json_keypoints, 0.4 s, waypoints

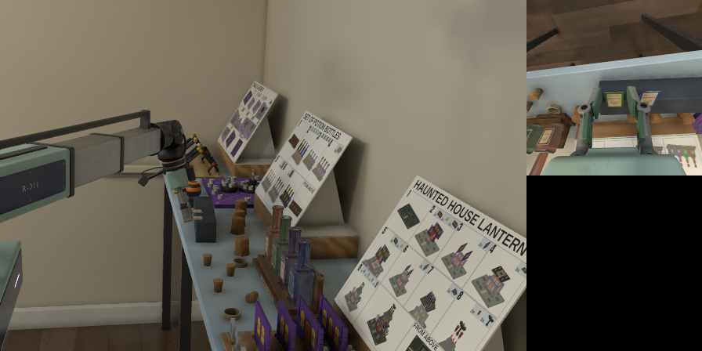R 512 732 872, 26 -3 -96, 9 100 0, 42. Base. Camera 315 -989 1429, 22 94 -25, 98 -21 5
{"arm": {"points": [480.4, 734.7, 987.4, 509.0, 701.0, 871.7, 514.6, 762.3, 871.6]}, "base": [0.0, 0.0, 0.000]}

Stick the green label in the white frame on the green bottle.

{"arm": {"points": [480.4, 734.3, 987.5, 509.8, 706.8, 871.8, 513.9, 756.2, 871.7]}, "base": [0.0, 0.3, 0.000]}
